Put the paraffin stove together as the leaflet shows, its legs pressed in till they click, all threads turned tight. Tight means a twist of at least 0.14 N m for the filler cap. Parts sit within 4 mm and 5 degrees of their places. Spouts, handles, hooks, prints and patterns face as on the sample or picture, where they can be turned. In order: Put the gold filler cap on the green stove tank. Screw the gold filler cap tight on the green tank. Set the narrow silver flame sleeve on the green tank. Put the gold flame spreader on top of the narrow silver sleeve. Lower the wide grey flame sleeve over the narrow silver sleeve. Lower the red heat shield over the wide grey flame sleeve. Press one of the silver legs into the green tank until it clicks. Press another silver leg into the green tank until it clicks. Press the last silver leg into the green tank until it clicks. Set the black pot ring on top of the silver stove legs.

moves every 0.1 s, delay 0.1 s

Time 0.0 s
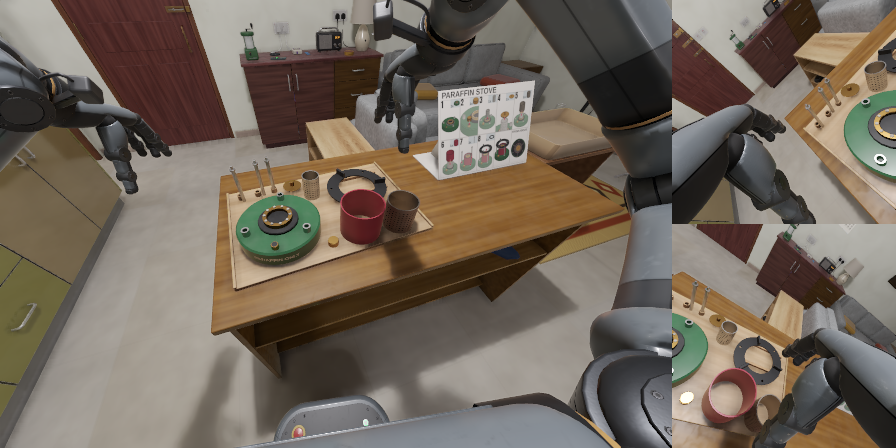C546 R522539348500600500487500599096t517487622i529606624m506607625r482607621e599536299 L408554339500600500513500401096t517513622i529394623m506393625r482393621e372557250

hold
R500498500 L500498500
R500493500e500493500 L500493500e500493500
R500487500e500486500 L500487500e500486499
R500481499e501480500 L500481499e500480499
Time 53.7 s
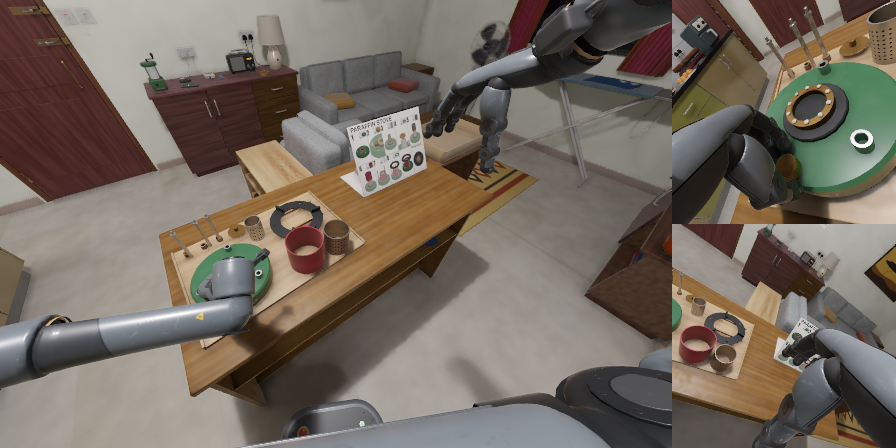C546 R545539333500600501463499593096t517487622i529606623m506607625r482607621e618538270 L425640316501600500597499476038t516481623i526426625m506426625r487459567e378570259

L501500499499474501500e510499519
L501500500499491500500
hold
L501500500499500500500
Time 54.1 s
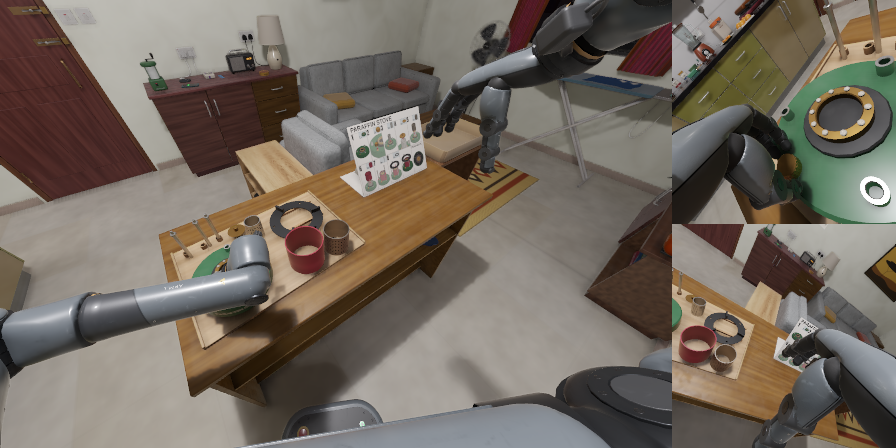C546 R545539333500600501463499593096t517487622i529606623m506607625r482607621e618538270 L425640316500600500599500517038t516481623i526426625m506426625r487459567e383573265

hold
L500500500t500499500i500502500m500502500
L500501500500501500500t500495500i499505500m500505500
L500501500500502500500i499505500
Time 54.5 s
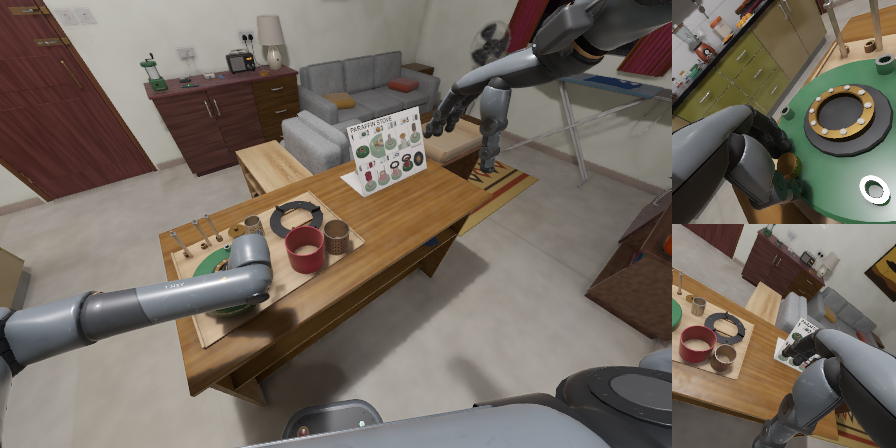C546 R545539333500600501463499593096t517487622i529606623m506607625r482607621e618538270 L426640316500600499599501517038t516481623i526426625m506427625r487459567e383573266

L499501500500502500500i499506500m500505500
L499500500500502500500t500496500i499506500m500505500
L500500500500503500500i499506500m500505500
L500500500500503500500t500496500i499506500m500505500
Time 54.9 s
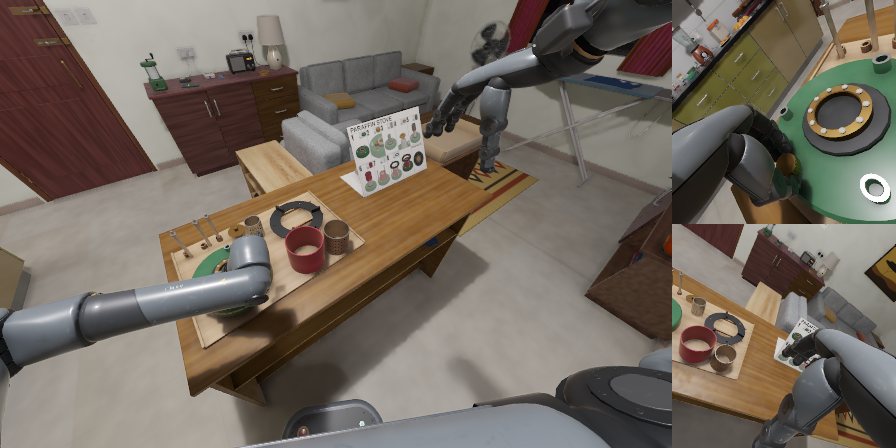C546 R545539333500600501463499593096t517487622i529606623m506607625r482607621e618538270 L425640316500600499599501514027t517476623i525433625m506433625r487459567e383573265

L500500500500505500500t500499500i500503500m500501500
L501500500500508500500t501489498i499507498m500505498r500500498
L501500500500515500500t502479494i499511496m500509496r500500497
L501500500500523499500t503474492i499514495m500512495
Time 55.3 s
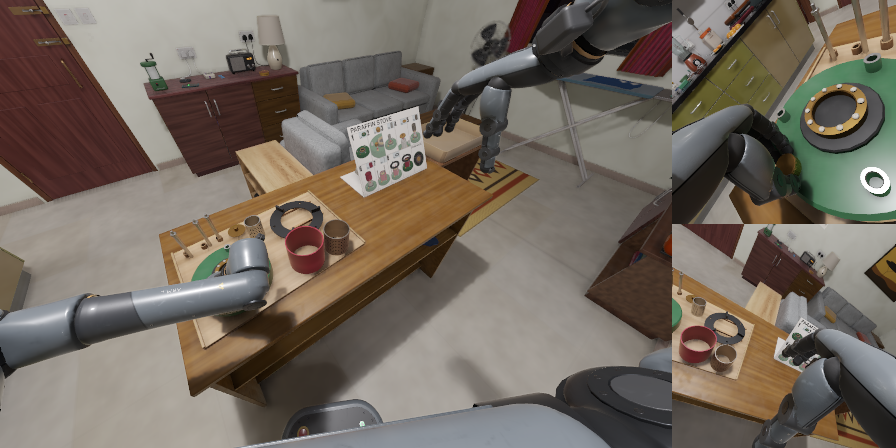C546 R545539333500600501463499593096t517487622i529606623m506607625r482607621e618538270 L425640316499600499600501506023t517475624i525435626m506435625r487459566e382572265

L500500500500535499500m500511495r500500497
L500500500500547500500t503475492i499516495m500513495r500500497e481472478
L500500500501552500500
L501500500501554499500r500500497
